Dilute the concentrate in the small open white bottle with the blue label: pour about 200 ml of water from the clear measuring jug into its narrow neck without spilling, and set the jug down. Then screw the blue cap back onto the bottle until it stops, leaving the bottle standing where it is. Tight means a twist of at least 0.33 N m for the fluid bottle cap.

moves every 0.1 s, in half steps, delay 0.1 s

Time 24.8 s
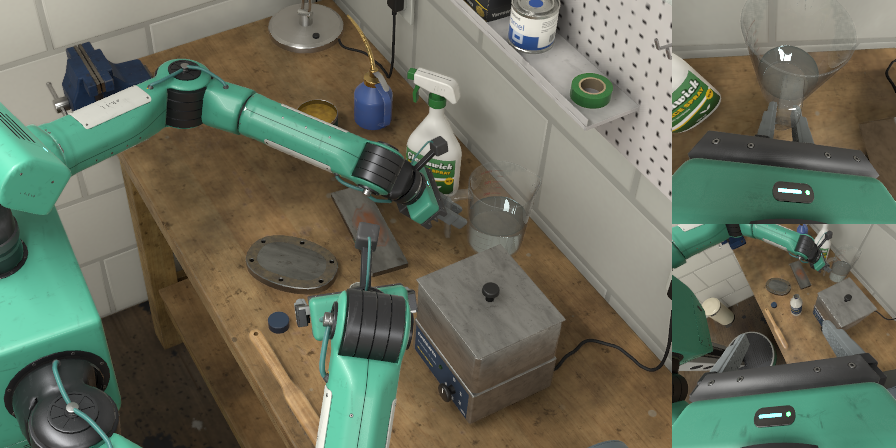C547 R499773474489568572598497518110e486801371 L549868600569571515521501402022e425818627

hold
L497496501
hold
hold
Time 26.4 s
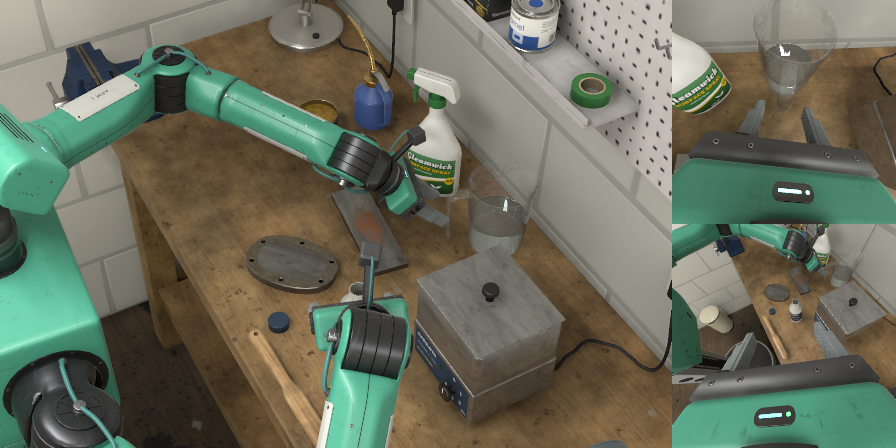C547 R500787483489562578599497516086e483806368 L537859598569571516522501403055e418814633

R501588559515504502500 L411490472489486517500e474488519
R502590560515504502500 L407504468487482520500e479490515
R503590559515504502500 L406514462487480525500e487496509
R502590558513502501500 L404518457486478526500e496500502
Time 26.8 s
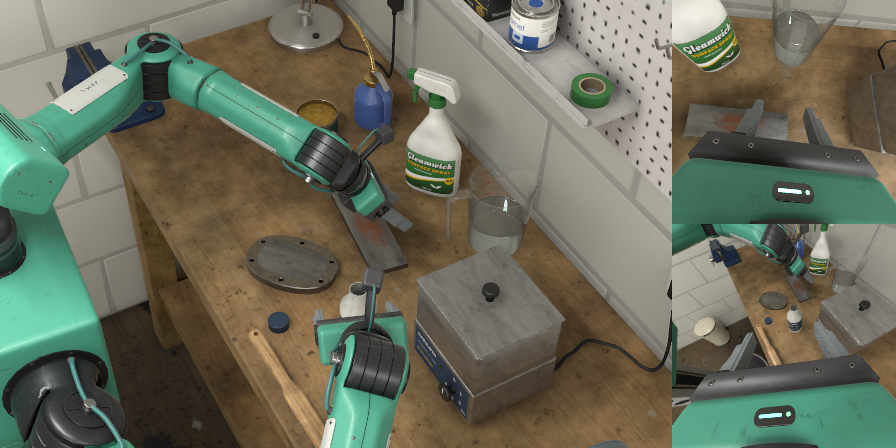C547 R501806495490553584599497513086e481811366 L519858592558580517532497405060e412811637

R502590558513502501500 L407520449483478527500
R502590558515504502500 L410522444483478527500
R500590557515504502500 L413522439485478528500
R501590555515504502500 L417522433485478528500
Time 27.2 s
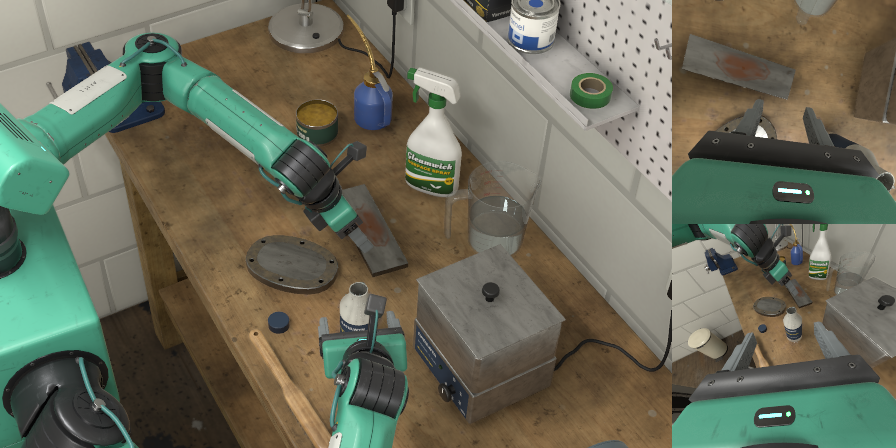C547 R501825507491544589599498511086e482820370 L500862581540590515547494412060e411812638

R503590556513504501500 L416524431483476527500e517514487
R503590556513504501500 L416528431483476527500
R501586555513502501500 L418530432485478528500
R500584552513502501500 L420530436485480528500
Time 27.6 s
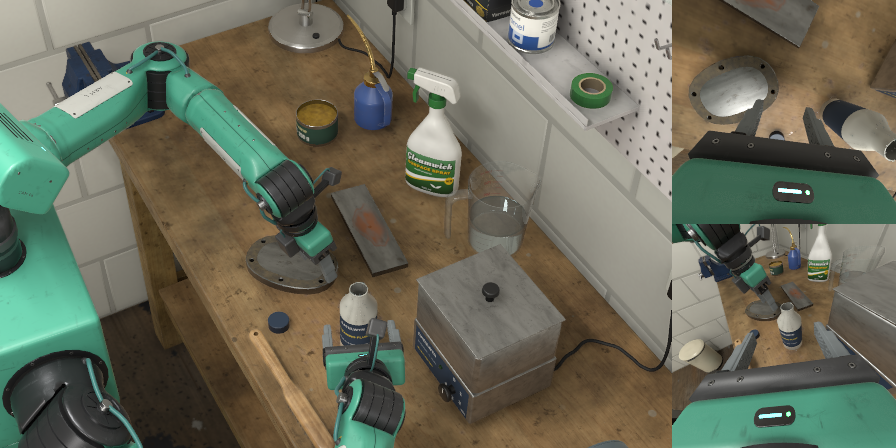C547 R502844519492534594600498509086e484833376 L484867567520597510562495422060e414814635

R502574546511504502500 L430526442485482524500
R500562538511504502500 L443520452488484519500
R499546528 L456514465491488514500
R499530521504502500500 L468508475494492510500
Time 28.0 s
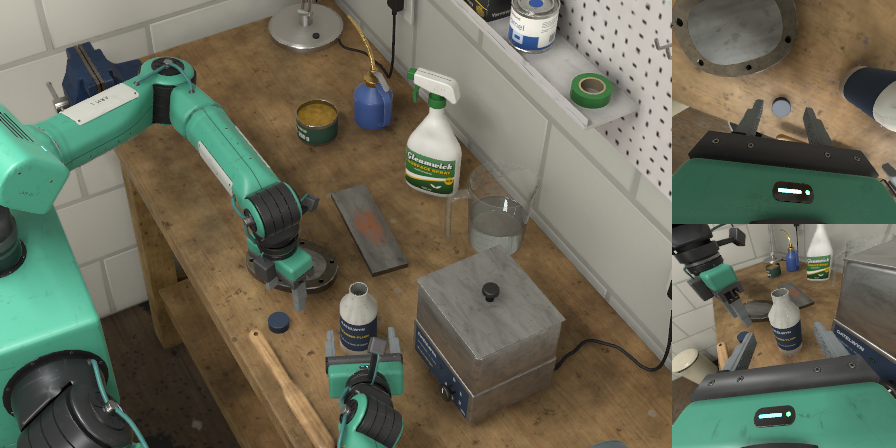C547 R503859528493526596600499507086e483847384 L470872556504600502572499431060e417821632

R500514512 L481504486497496505500
R497506505
R497500501500500500500
hold
